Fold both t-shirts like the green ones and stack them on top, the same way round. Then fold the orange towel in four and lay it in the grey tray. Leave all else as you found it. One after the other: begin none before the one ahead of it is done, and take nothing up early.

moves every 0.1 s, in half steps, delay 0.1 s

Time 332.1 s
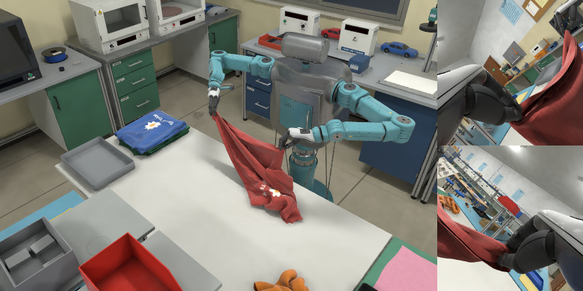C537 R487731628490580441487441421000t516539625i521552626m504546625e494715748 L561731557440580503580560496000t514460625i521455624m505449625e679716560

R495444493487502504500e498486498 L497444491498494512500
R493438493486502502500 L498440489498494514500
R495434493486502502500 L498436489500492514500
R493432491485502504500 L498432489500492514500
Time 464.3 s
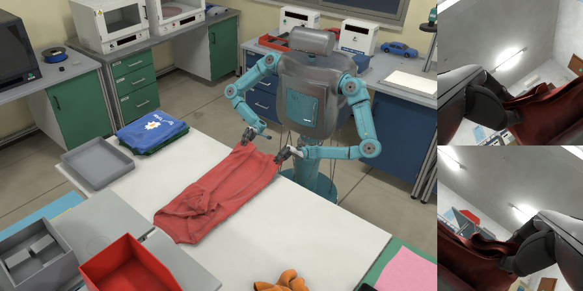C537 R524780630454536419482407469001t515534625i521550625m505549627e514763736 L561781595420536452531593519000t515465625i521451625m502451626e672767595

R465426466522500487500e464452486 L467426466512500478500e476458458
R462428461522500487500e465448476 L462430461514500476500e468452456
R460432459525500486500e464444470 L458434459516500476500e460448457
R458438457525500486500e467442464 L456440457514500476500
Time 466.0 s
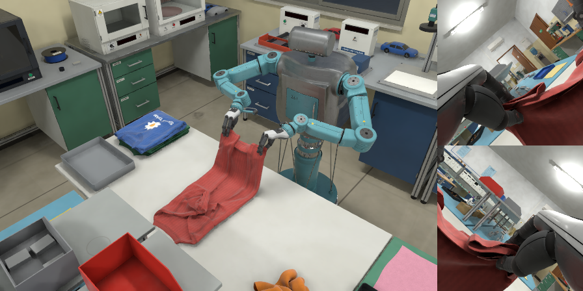C537 R502749608469577444463436433001t515533625i521550625m505549626e498734719 L539749572444576467566565539000t515465625i521451625m502452626e651739575

B526500500
R496504497 B537501500
B547501500
L498502498 B554501499
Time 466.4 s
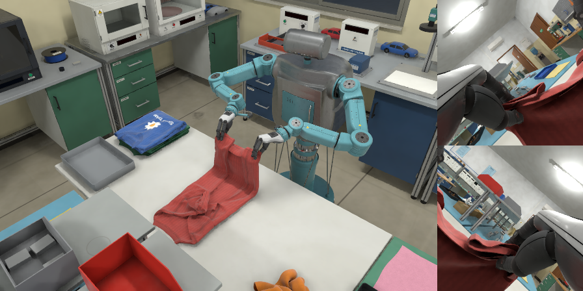C537 R494749599468576444462436433001t515533625i521550625m505549626e491734712 L530749563444576467566565539000t515465625i521451625m502452626e644739568

B560501499
B563501500
B564500500
B562500500
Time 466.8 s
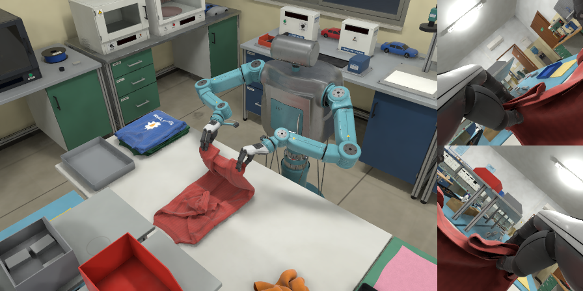C537 R475749579468577444462436433001t515533625i521550625m505549626e474734693 L512749543445576467566564539000t515465625i521451625m502452626e627739549

B558501500
B552501500
B543501499
B533500499
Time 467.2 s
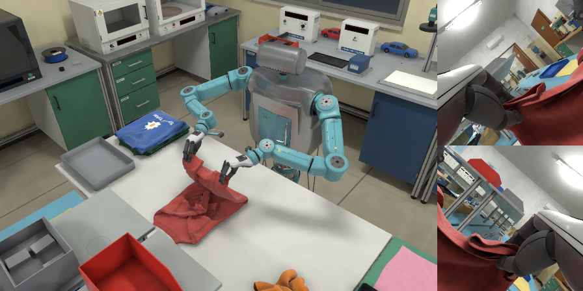C537 R458750560469577444462436433001t515533625i521550625m505549626e456734674 L495750525445577467566564539000t515465625i521451625m502452626e609739530

B523500500
B511500500
hold
hold
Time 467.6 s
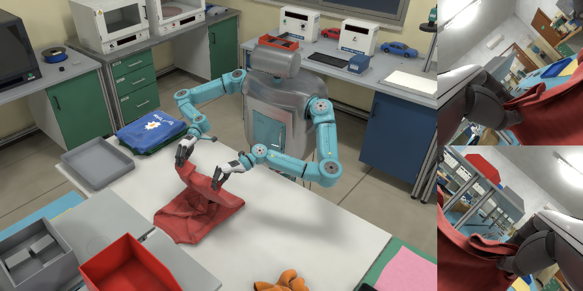C537 R452750555468577444462436433001t515533625i521550625m505549626e449734666 L489750519445577467566564539000t515465625i521451625m502452626e601739522

hold
hold
hold
hold
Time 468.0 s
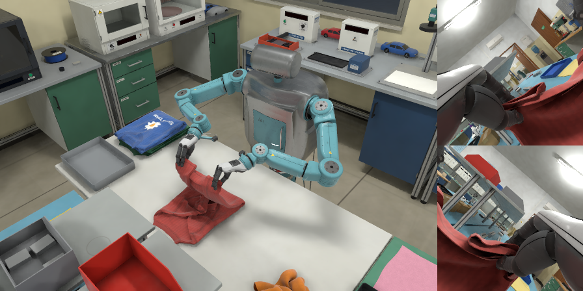C537 R452749555468577444462436433001t515533625i521550625m505549626e449734667 L489749520444576467566564538000t515465625i521451625m502452626e602739522

hold
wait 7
R491512492505500497500 L491512492503500494500
R482524485511500494500 L482524485506500489500
R475532478516500490500 L475532480510498485500
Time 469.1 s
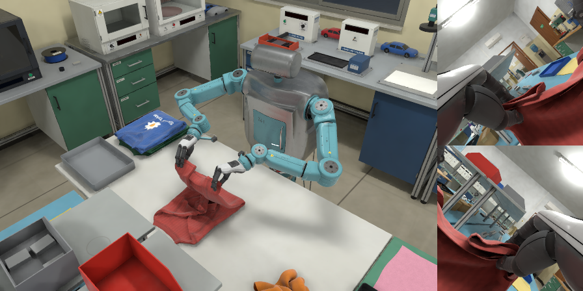C537 R451751554469578446461438432001t515533625i521549625m505549626e449734666 L488751519446578468568562539000t515465625i521451625m502452626e601739522

R474538476518498491500 L473538477511498483500
R472544473520498489500 L472544475511498482500
R472550471520500489500 L470550473511500480500
R472554471520500489500 L470554473511500480500
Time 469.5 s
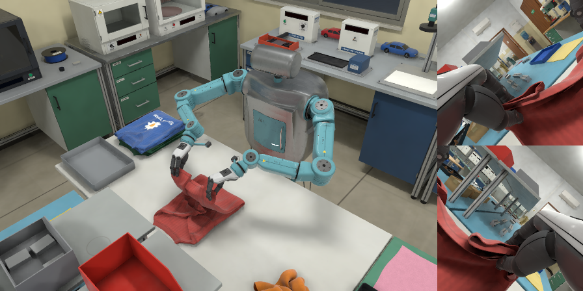C537 R446760549476587457458451424001t515533625i521549625m505549626e450732661 L482760514457587475574550545000t515465625i521451625m502452626e594738523

R474556474520500489500e508490461 L474556474511500480500
R476558476518500489500 L476558476511500482500
R479556476518500491500 L479558478511500483500e462494510
R483556481516500490500 L483556481510500485500
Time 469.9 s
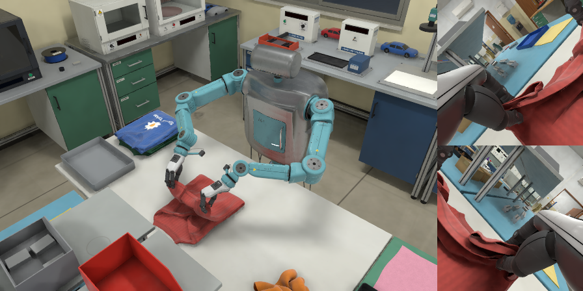C537 R441773544484594470454466418001t516533625i521549625m505549626e452731652 L477773508471594482581534548000t515465625i521451625m502452626e585737525

R486550486513500492500 L484550485508500487500
R489546490513500494500 L487544490506500487500
R493538491511500494500 L493538493506500489500
R497522495 L497522495
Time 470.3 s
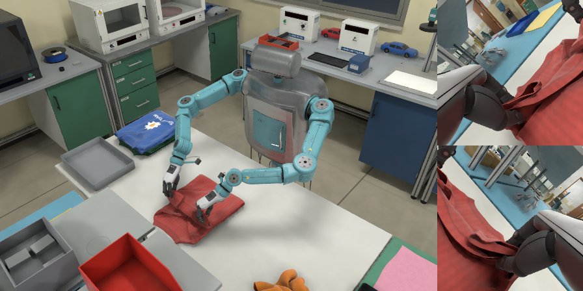C537 R438783541489597480453477415001t516533625i521549625m505549626e455732645 L475783506480597488584523550000t515465625i521451625m502452626e578737527

hold
hold
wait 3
L500500500500500498500
L502500500
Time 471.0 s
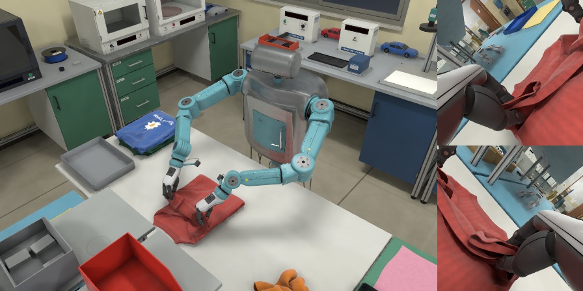C537 R438785541490598481453479415001t516533625i521549625m505549626e456733643 L474785505481598489584522550000t515465625i521451625m502452626e576737528

hold
hold
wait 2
R498504498502500500500t503531486i498484492m499491494 L498502500t504470487i498518491m503509495
R496506497t501514494i499500498m499505498 L496504497t502487494i500499499m502497498
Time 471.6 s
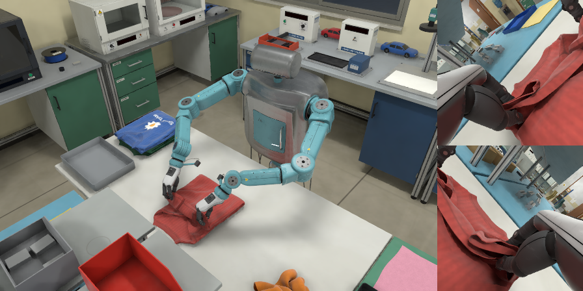C537 R438785541490598481452479415001t516533625i521549625m505549626e456733643 L475785505482598489584521550000t515465625i521451625m502452626e576737528

R497506495498500502500t500493499i500518502m499519500 L494506497499500504500t501508499i500482501m500481500
R497506495493500503500t500485500i500521501m501524501 L494506497497500508500t500516500i500477501m501476500
R495504493489500506500t500481500i500524499m502522500 L493504493494498511500t500520500i500477499m501477499
R491502491484500510500t500488500i500514499m501512500 L489502490492498515500t500513500i500487499m501488499
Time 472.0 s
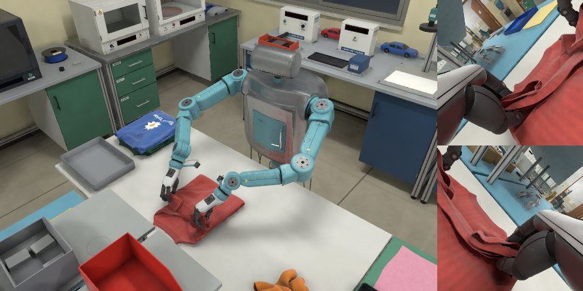C537 R437786540489597480453477415018t515530624i521563626m503564625e456734643 L474786505480597488583523550017t515469624i521438626m503437626e576738529

R486502486482500511500t500496500i500505499m501504500 L486500486489500518500t500505500i500495499m501496499
R481500481480500511500 L483500481487500520500
R479498476480500511500 L477500476489500518500t500499500i500501500
R476500474482500509500t500501500 L474500476489500517500t500499500
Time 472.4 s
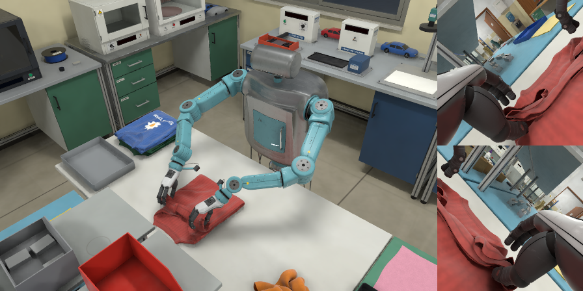C537 R434786537482593468455463419042t515518624i521575625m504575626e457739644 L470786501468593481579538548042t515482624i521425625m504425625e577742530

R474500472485500508500 L474498474490500515500
R474502474487500508500 L474500476492500513500
R479498476489500506500 L477498478494500511500
R483492479491500505500 L480492483494500509500
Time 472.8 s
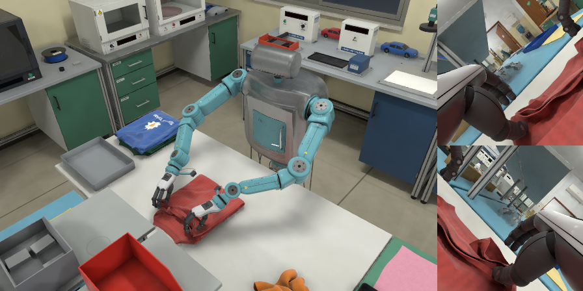C537 R428786530476587457458451424040t515519624i521575625m505575626e461742640 L464786496458587475575549545041t515481624i521426625m505425625e573745534

R488478486e502484486 L486478488
R493462493 L493462493
R499446504507500497500 L502446500503500494500e506456477
R506444511513500494500 L511444506508500489500
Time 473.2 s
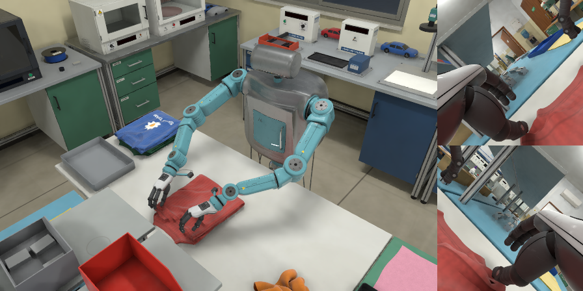C537 R426781527475585454459447426040t515519624i521575625m505575626e462740637 L461781493455585473573553544041t515481624i521426625m505425625e570743534

R507462509 L511464506506500491500
L506490503503500494500
R500500500
hold
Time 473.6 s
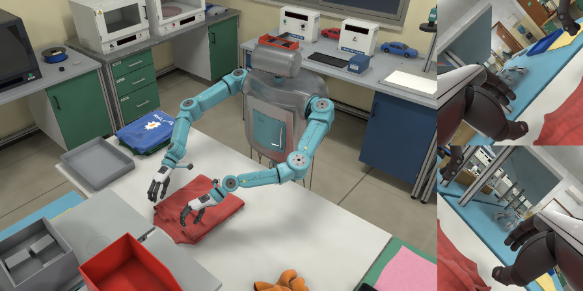C537 R427774529477588459458453423040t515519624i521575625m505575626e458733639 L463774494460588476575547546041t515481624i521426625m505425625e572736530

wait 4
R502500500
hold
hold
hold
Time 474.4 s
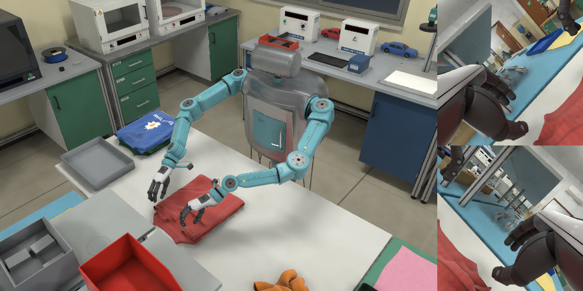C537 R427774529477588459458453423040t515519624i521575625m505575626e458733639 L463774494460588476576547546041t515481624i521426625m505425625e572736530

R510496502505506497500t500494500i500506500m500505500 L518486501t500506500i500493500m500494500
R522492503509510493500t500488500i500511500m500511500 L540472502502500498500t500512500i500488500m500489500
R532488503509514491500t500484500i500516500m500516500 L559464499503498496500t500516500i500484500m500485500
R536490506511516492500t500482500i500518500m500518500 L564460502503498494500
